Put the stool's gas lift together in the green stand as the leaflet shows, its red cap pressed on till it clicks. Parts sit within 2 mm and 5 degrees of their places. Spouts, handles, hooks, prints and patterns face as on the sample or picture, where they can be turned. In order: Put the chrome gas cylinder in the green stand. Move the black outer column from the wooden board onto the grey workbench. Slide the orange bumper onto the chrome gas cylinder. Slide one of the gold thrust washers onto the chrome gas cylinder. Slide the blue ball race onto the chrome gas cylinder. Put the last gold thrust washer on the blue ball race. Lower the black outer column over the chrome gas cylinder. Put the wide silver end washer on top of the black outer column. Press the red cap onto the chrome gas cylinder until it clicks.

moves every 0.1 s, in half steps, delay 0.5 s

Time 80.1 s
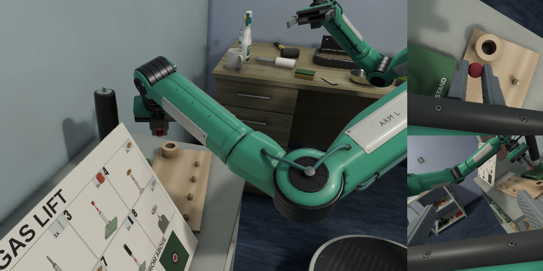C530 R585550522452507413418531548110e685604567 L477608443495588548599500511019e546581354

L484448480500464500500
L484450480500464500500
L482450480500464500500
L480450480500464500500
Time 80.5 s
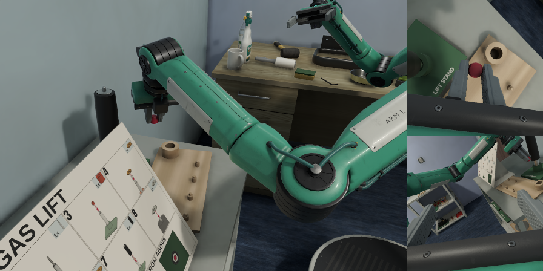C530 R585550522452507413418531548110e685604567 L473597439482587545593500538019e545578351

L478450478500462500500
L476452478498462500500
L474454478498464500500
L472456478500466502500
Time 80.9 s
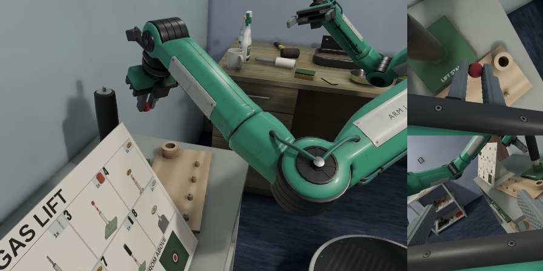C530 R585550522452507413418531548110e685604567 L469586435470587539579500561019e544574350

L468458478500466502500
L464460478500470500500
L466468486500480500500
L474480492
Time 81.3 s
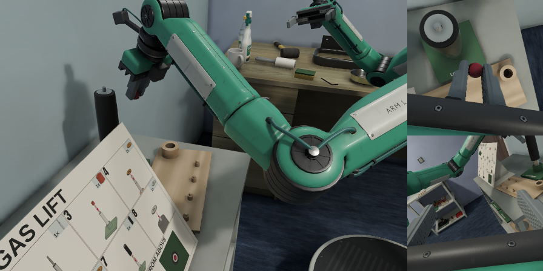C530 R585550522452507413418531548110e685604567 L464576431461588529560500580019e542570352

L486490496
L498494498
hold
hold
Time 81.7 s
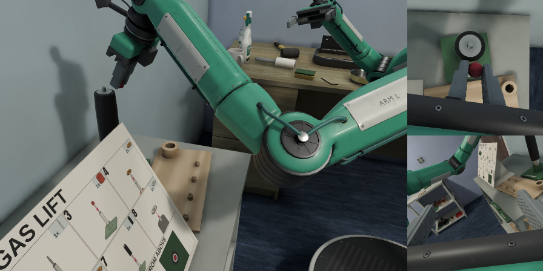C530 R585550522452507413418531548110e685604567 L456568426456588520540499592019e538567357

L492498504500498500500
L480498508
L480500512
L486502510
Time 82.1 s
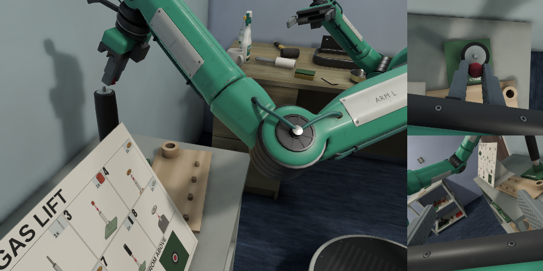C530 R585550522452507413418531548110e685604567 L453567425455588519538500592019e537565360

L494502504
L500504500
L502508500
L504510500
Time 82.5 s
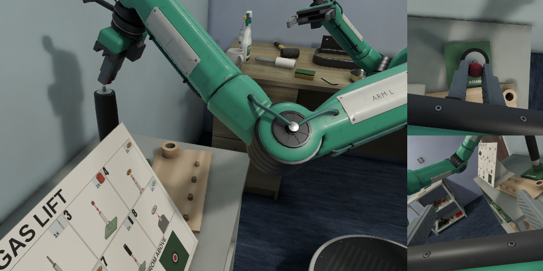C530 R585550522452507413418531548110e685604567 L450567426456588518537500593019e536565362

L504510500
L504508500e500512508
L502508500
L502512502
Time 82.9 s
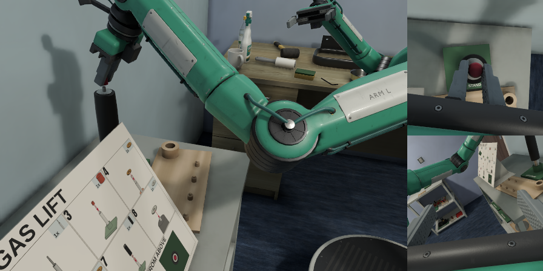C530 R585550522452507413418531548110e685604567 L448568427455588518537500593019e535565364

L502512500
L502512500
L502514500
hold
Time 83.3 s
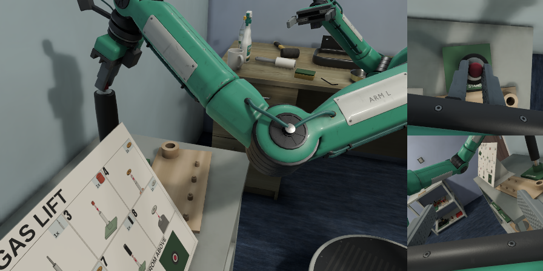C530 R585551522452507413418531548110e685604567 L448571427455588518537500593019e536567364

hold
hold
L500524502
L500536502
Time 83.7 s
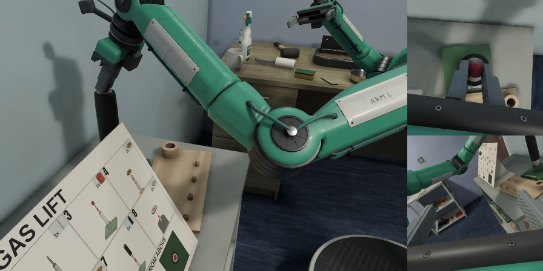C530 R585550522452507413418531548110e685604567 L448572427454587519537500593019e536568364

L498544502
L496552500
hold
L496552500
hold
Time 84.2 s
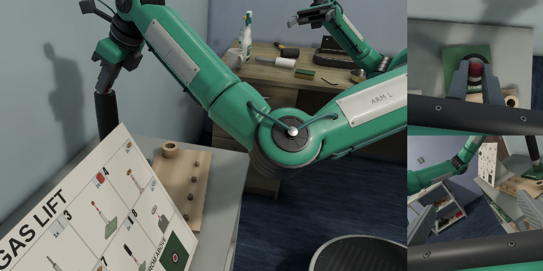C530 R585550522452507413418531548110e685604567 L448572427453586519537500593019e536568363

hold
L496534500
L498518500
L498508500
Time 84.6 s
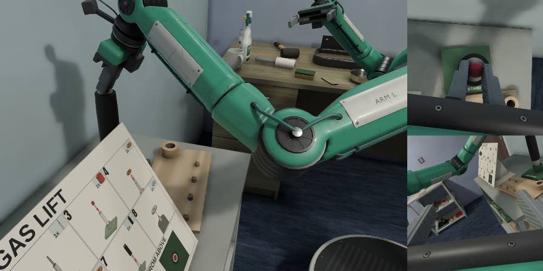C530 R586550522452507413418531548110e685604567 L448572427452586520537500593019e537569363

L502502500498500496518
hold
hold
hold
L506494498500500500524
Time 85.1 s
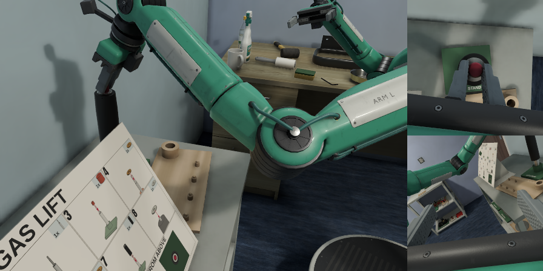C530 R585551522452507413418531548110e685604567 L448572427454587519537500593019e536568364

L512484496
L522470492
L536450488
L546436484
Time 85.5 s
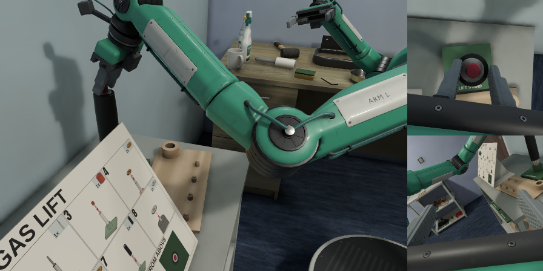C530 R585550522452507413418531548110e685604567 L448573428455588518537500593037e536568364

L546436484
L540444486
L530458490
L520472492
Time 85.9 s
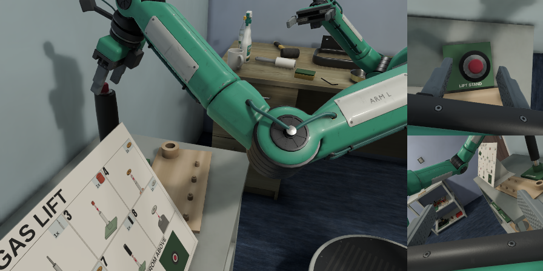C530 R585550522452507413418531548110e685604567 L450570427455588518537500593061e536567363

L512486496
hold
hold
hold
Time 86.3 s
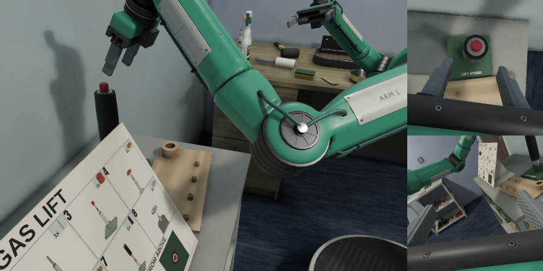C530 R585550522452507413418531548110e685604567 L459558423455588518537500593061e537563358

hold
hold
hold
hold
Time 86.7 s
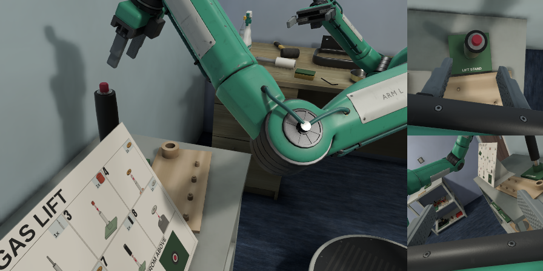C530 R585550522452507413418531548110e685604567 L461554422455588518537500593061e537561357

hold
hold
hold
hold
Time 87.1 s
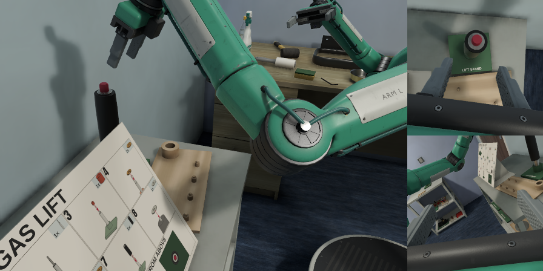C530 R585550522452507413418531548110e685604567 L461554422455588518537500593061e537561357

hold
hold
hold
hold
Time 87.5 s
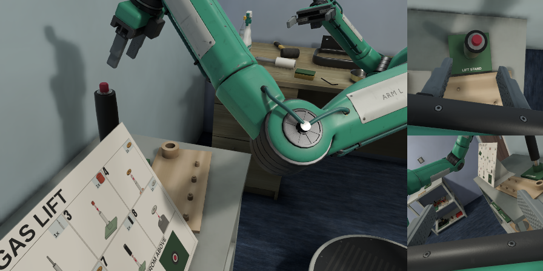C530 R585550522452507413418531548110e685604567 L461554422455588518537500593061e537561357

done
